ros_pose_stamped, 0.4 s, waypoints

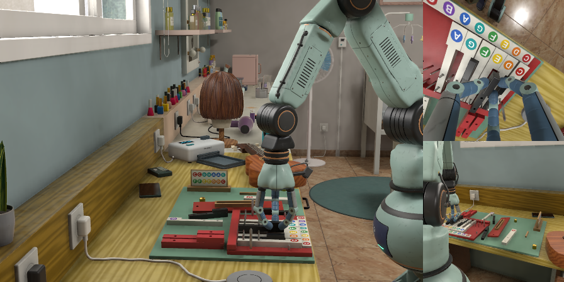R 326 196 64, 0 2 -100, 1 100 2, 18, tips 0 -18 146, 14 8 146, -14 8 146. Base. Camera 371 1483 521, 8 -98 -20, -100 -8 -1
pose: {position: {x: 0.3262, y: 0.1963, z: 0.0642}, orientation: {x: -0.003, y: -1.000, z: -0.012, w: 0.002}}
gripper: {position: 0.0178}
thumb: {thumb_x: 0.0000, thumb_y: -0.0176, thumb_z: 0.1455}
index: {index_x: 0.0142, index_y: 0.0083, index_z: 0.1462}
middle: {middle_x: -0.0144, middle_y: 0.0082, middle_z: 0.1460}
base: {forward: 0.0000, left: 0.0000, turn_left: 0.000}

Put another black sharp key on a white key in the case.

pose: {position: {x: 0.3263, y: 0.1964, z: 0.0528}, orientation: {x: -0.003, y: -1.000, z: -0.012, w: 0.001}}
gripper: {position: 0.0029}
thumb: {thumb_x: 0.0000, thumb_y: -0.0124, thumb_z: 0.1436}
index: {index_x: 0.0124, index_y: 0.0050, index_z: 0.1454}
middle: {middle_x: -0.0128, middle_y: 0.0054, middle_z: 0.1453}
